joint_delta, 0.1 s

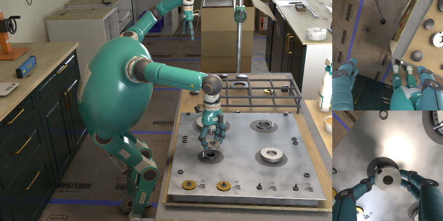R joints 95 130 -90 62 118 -89 -76, 226 -763 111, 1 2 -100, 87 50 1, 49, tips 0 -33 145, 12 32 146, -12 33 146. L joints 120 78 -54 104 -66 115 -29, 446 242 231, 0 1 -100, 0 -100 -1, 126, tips 0 75 145, 12 -74 147, -12 -74 147. Torso joints 387. Base. Camera -194 -1904 868, 19 87 -45, 97 -24 -5

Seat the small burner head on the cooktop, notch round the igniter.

R499488492465499497473485t500522494i500482496m500482496 B500500500
